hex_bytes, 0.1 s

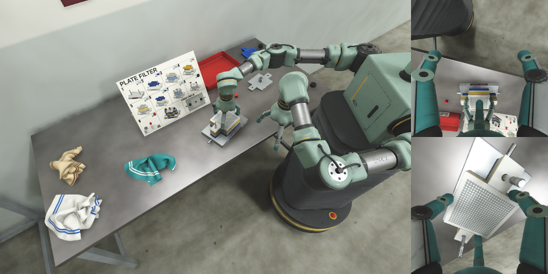R 58 827 685, 0 100 1, 75 1 -66, 114, tips 0 -60 148, 60 30 147, -60 32 147. L 252 702 509, 0 100 0, -20 0 -98, 142, tips 0 82 147, 71 -41 147, -71 -41 147. Base. Camera 913, -4 82 57, 100 5 0

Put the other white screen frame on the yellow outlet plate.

8008008008008008004DB800800800800800800800800800800800800800800800000800800800800800800800800800800800800
